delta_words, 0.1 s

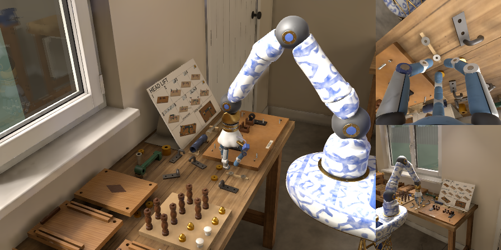R 120 834 1232, 0 100 0, -100 0 -3, 27, tips 0 -21 147, 18 11 147, -18 11 147. Base. Camera 893, -2 47 88, 100 5 0

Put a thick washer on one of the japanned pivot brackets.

R right 1 down 5 near 1 close 1t500500500i500500500m500500500 B500500500
